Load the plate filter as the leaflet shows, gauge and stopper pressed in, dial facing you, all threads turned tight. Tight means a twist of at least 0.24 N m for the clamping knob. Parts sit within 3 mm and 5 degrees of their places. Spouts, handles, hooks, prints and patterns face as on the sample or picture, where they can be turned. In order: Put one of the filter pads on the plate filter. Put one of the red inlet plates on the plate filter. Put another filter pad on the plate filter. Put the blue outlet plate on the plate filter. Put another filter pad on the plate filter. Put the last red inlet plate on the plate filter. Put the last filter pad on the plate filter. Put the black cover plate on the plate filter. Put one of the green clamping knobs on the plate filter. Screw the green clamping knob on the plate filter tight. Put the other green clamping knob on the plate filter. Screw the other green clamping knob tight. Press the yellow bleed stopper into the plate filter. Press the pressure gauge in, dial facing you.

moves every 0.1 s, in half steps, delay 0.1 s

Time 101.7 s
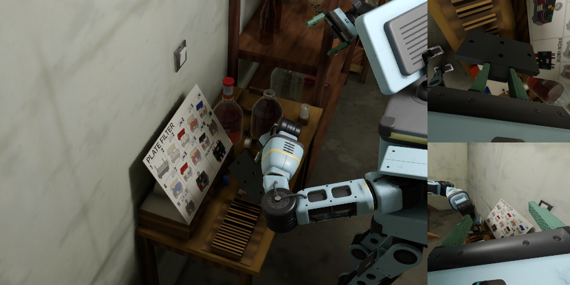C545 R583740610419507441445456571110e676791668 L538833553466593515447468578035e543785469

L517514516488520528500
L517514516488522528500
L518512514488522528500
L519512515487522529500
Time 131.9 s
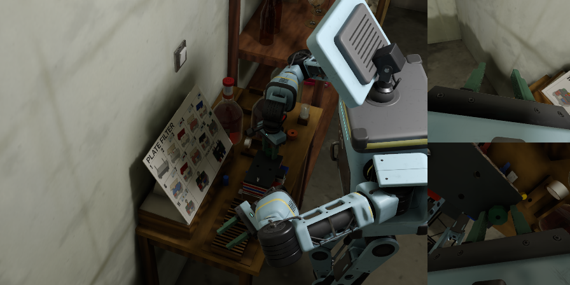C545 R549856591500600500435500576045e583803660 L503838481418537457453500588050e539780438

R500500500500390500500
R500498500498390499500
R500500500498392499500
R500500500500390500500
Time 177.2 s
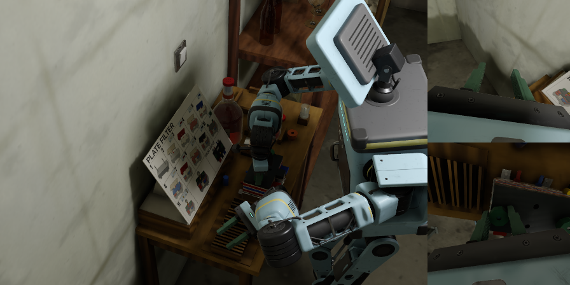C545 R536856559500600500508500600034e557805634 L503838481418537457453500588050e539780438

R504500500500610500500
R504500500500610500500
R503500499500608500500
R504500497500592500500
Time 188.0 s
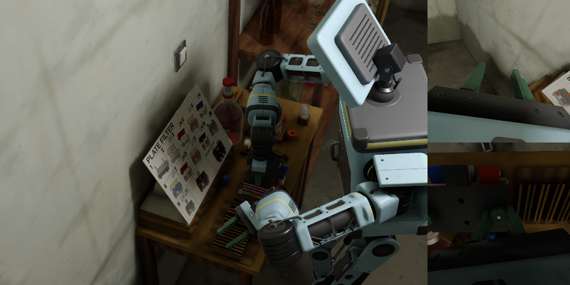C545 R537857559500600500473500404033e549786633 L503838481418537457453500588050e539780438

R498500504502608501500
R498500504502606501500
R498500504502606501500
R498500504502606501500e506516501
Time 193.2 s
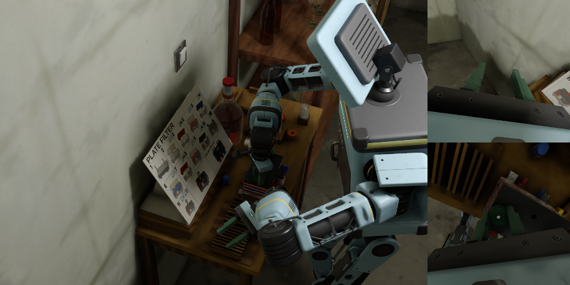C545 R537857559500600500467500594033e556803634 L503838481418537457453500588050e539780438

hold
hold
R499500502502526501500
R499500502502550501500
R499500502502560501500
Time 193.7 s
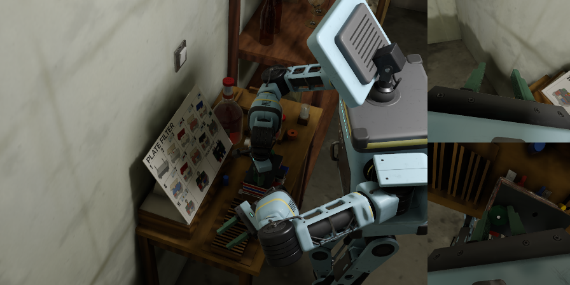C545 R537857559500600500478500598033e556803634 L503838481418537457453500588050e539780438

R499500502502556501500
R499500502502536501500
hold
hold
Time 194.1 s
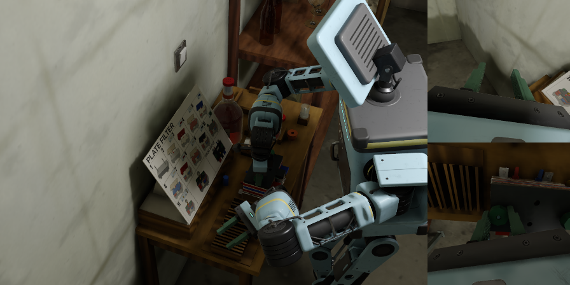C545 R537857559500600500508500600033e558806634 L503838481418537457453500588050e539780438

R499500502500506500517
hold
R499492502500502500500
R500478504502498501500
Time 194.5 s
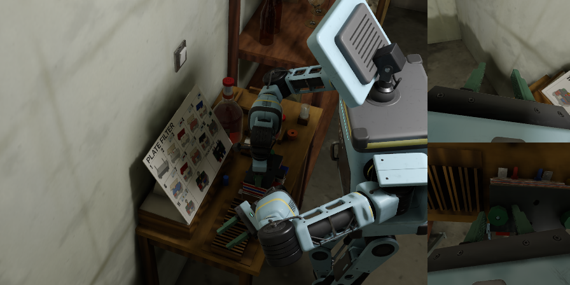C545 R537857560500600500510500599050e558806634 L503838481418537457453500588050e539780438

R502466517499492502500e495476518
R504462531497484501484
R504468552497474501500
R506474566499468502500
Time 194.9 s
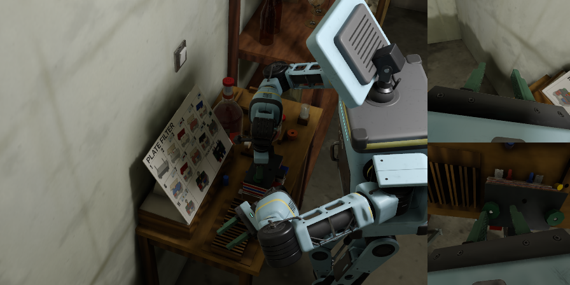C545 R537850565499600499501501600036e558802638 L503838481418537457453500588050e539780438

R509482573499466502500
R508486572496464503500
R506488571496464503500
R507492573498464504500
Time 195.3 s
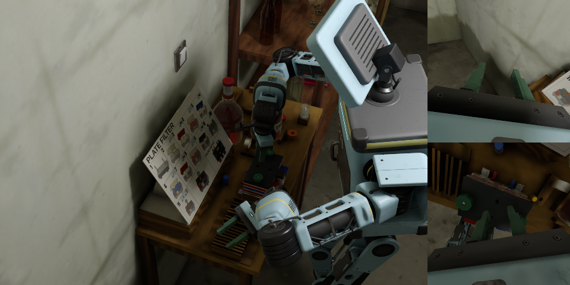C545 R539846580497600497475502597034e566795652 L503838481418537457453500588050e539780438

R508496572499464502500
R509498570497464501500
R509502565496464503500
R509506561498464504500
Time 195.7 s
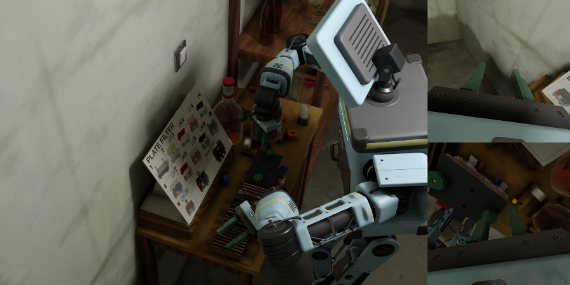C545 R541845596497600494449503586034e579789665 L503838481418537457453500588050e539780438

R510514555498464504500
R511524549498464504500
R510534537498464504500
R509542525496464503500
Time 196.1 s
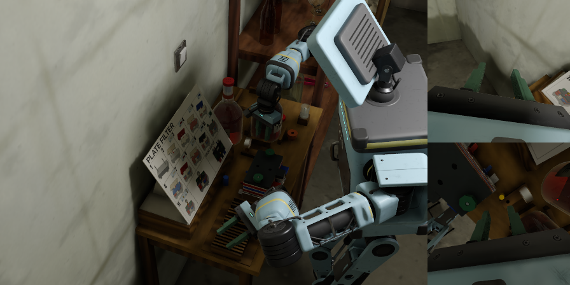C545 R544849607495600492428502569034e592784672 L503838481418537457453500588050e539780438

R506552510496464503500
R503560499498464504500
R497564494498466504500
R489560490498470504500e483520489
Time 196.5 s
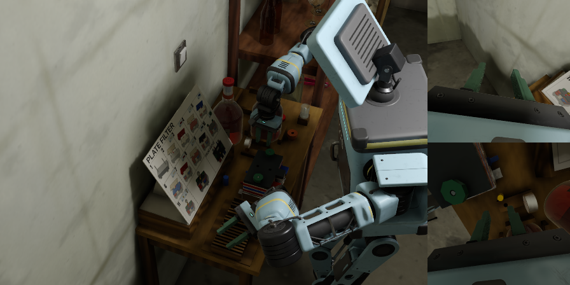C545 R545861609496599489412502547034e595786673 L503838481418537457453500588050e539780438

R489548490498476504500
R489530494498484504500
R496514498
hold
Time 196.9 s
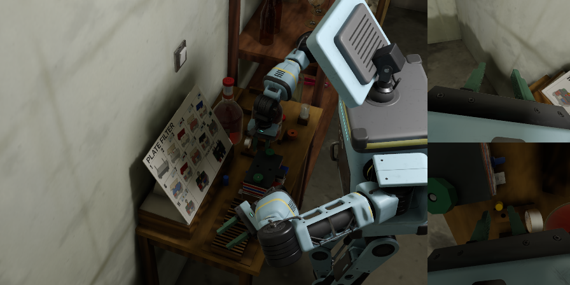C545 R542870608496599487405500533034e592790670 L503838481418537457453500588050e539780438

hold
R498512499
R498526499
R501536498
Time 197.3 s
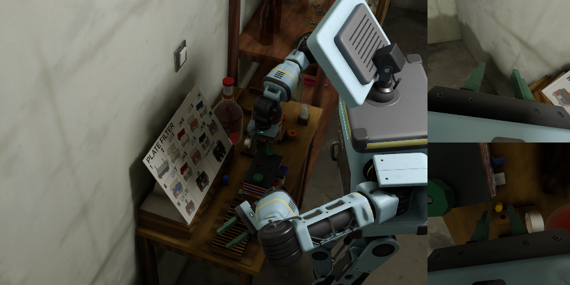C545 R542872607496599487406500533034e592791670 L503838481418537457453500588050e539780438

R501540498502500501500
R501532498
R501520498
R500510500
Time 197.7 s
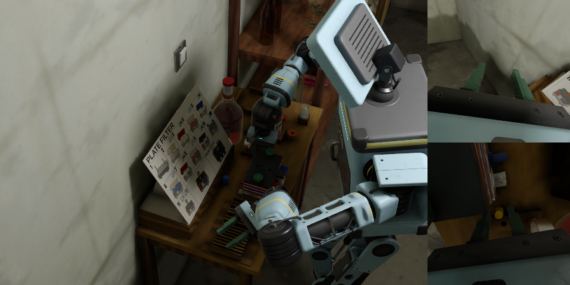C545 R542879607495599487406500533034e590795668 L503838481418537457453500588050e539780438

hold
hold
R500500500500500500466
hold
hold
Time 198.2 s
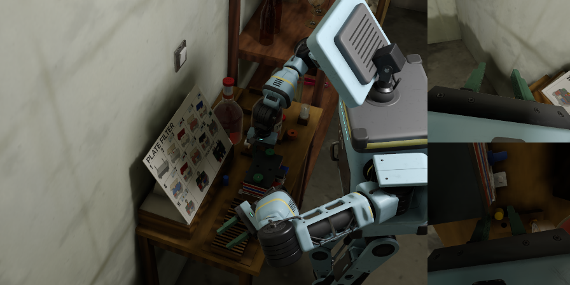C545 R543880607496599487406500533028e590795668 L503838481418537457453500588050e539780438

hold
hold
hold
hold
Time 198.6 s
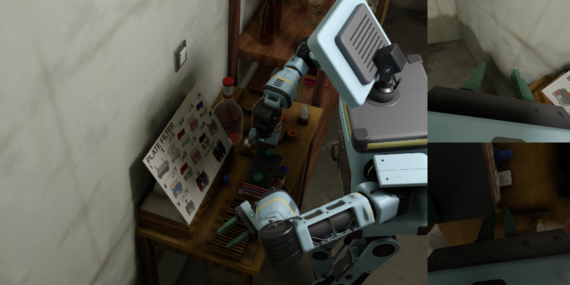C545 R544880606497599487406502533016e590795668 L503838481418537457453500588050e539780438

R484494505
R483484507
R485464508500498504500
R487440511502496505500
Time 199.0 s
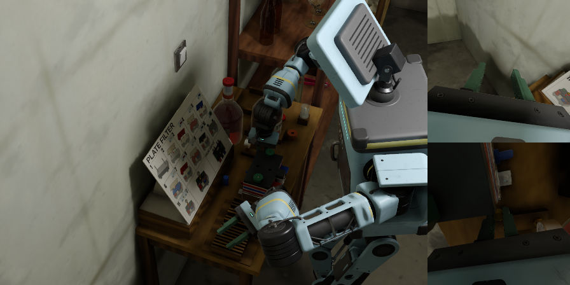C545 R543878607496599487406500533016e591795668 L503838481418537457453500588050e539780438

R511428513503492499500
R516414513503486499500
R519408503501480498500
R519408490501478498500
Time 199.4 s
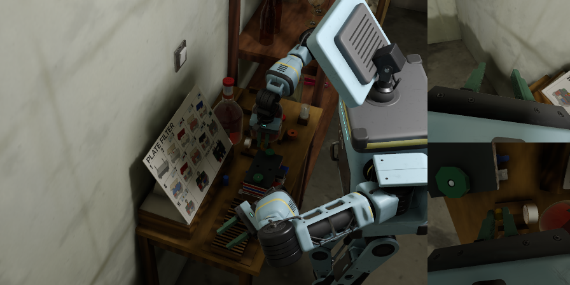C545 R545861609496599488403499525016e594787672 L503838481418537457453500588050e539780438

R519414465501476498500e486474502
R517430441499474497500
R516454422498472499500
R513480410498474499500
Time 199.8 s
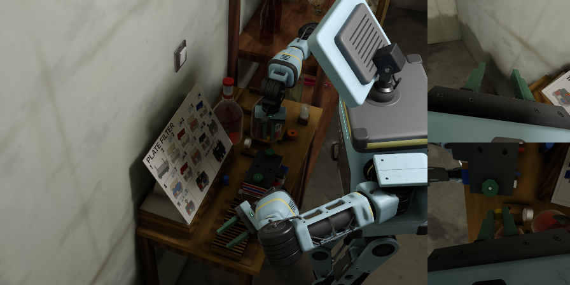C545 R549844600499599488400500506016e592782672 L503838481418537457453500588050e539780438

R509506410498476499500
R505522412498478499500
R501532426497482501500
R495532441499486502500
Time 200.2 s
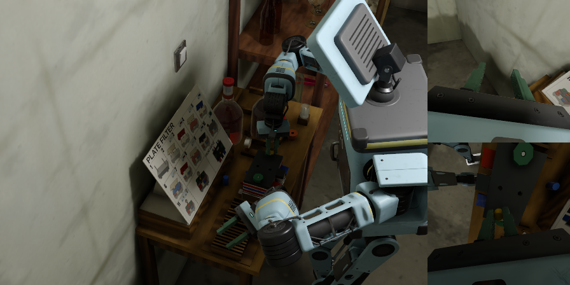C545 R550846580502599487401501488016e576790662 L503838481418537457453500588050e539780438

R494526461499490502500e469516468
R495516479500494500500
R496506491
R499502497
